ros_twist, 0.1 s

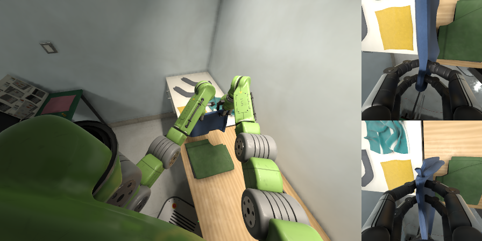R 698 39 1104, 18 15 -97, -75 -62 -23, 3, tips 19 -10 145, 18 9 145, -18 9 145, -18 -9 145. L 583 175 1105, 19 16 -97, -75 -61 -24, 3, tips 18 11 145, 18 -8 144, -18 -11 145, -18 10 144. Base. Camera 103 35 1685, 55 28 -78, 45 -89 0

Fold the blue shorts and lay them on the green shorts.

right_twist: {linear: {x: 0.000, y: 0.000, z: 0.000}, angular: {x: 0.00, y: 0.00, z: 0.00}}
right_gripper: {position: 0.000}
right_thumb: {thumb_x: 0.000, thumb_y: 0.000, thumb_z: 0.000}
right_index: {index_x: 0.000, index_y: 0.000, index_z: 0.000}
right_middle: {middle_x: 0.000, middle_y: 0.000, middle_z: 0.000}
right_ring: {ring_x: 0.000, ring_y: 0.000, ring_z: 0.000}
left_twist: {linear: {x: 0.000, y: 0.000, z: 0.000}, angular: {x: 0.00, y: 0.00, z: 0.00}}
left_gripper: {position: 0.000}
left_thumb: {thumb_x: 0.000, thumb_y: 0.000, thumb_z: 0.000}
left_index: {index_x: 0.000, index_y: 0.000, index_z: 0.000}
left_middle: {middle_x: 0.000, middle_y: 0.000, middle_z: 0.000}
left_ring: {ring_x: 0.000, ring_y: 0.000, ring_z: 0.000}
cmd_vel: {linear: {x: 0.000, y: 0.000}, angular: {z: 0.00}}
